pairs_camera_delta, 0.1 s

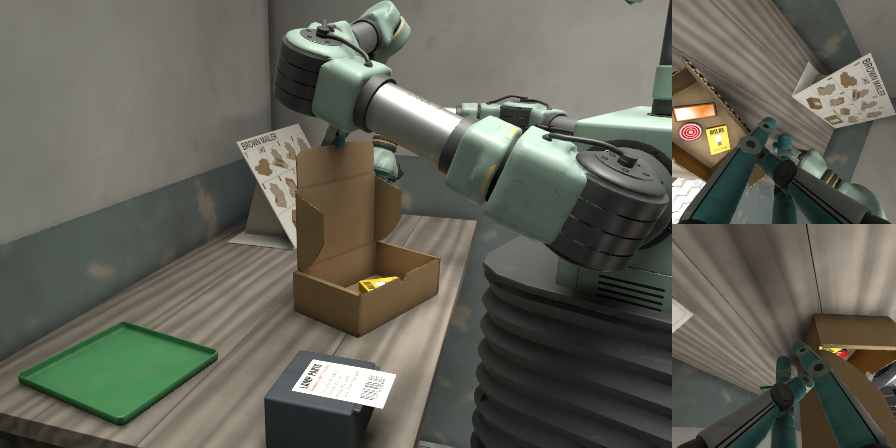R 66 -25 1261, -27 96 -3, 38 8 -92, 28, tips 0 34 130, 13 12 155, -13 7 155. L -15 -168 1075, -39 64 66, -62 -71 33, 30, tips 0 -34 130, 13 -12 156, -15 -8 156. Base. Camera 1286, 0 -96 -29

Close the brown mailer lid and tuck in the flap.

R: position x=+0 y=+0 z=+0 grip=-1 thumb thumb_x=+0 thumb_y=+0 thumb_z=+0 index index_x=+0 index_y=+0 index_z=+0 middle middle_x=-4 middle_y=+2 middle_z=+0 | L: position x=+24 y=+8 z=-19 rotation rx=+0.5 ry=-0.1 rz=+0.4 grip=-1 thumb thumb_x=+0 thumb_y=+1 thumb_z=+1 index index_x=+0 index_y=+0 index_z=+0 middle middle_x=-1 middle_y=+0 middle_z=+0 | base forward=+0 left=+0 turn_left=+0.0
